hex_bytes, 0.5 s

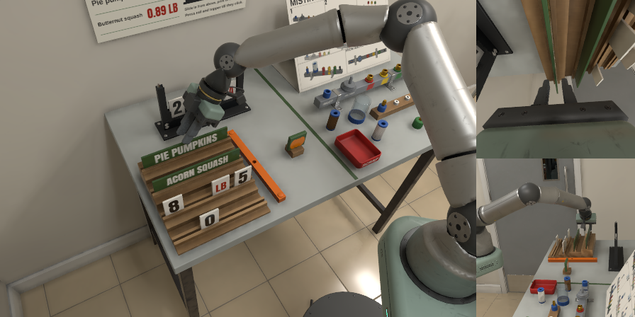R -110 670 624, -50 82 -28, 48 0 -88, 24. Camera 807, 3 77 64, 100 -4 0

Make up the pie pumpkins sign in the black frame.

8FC7FC96A800800800C7F
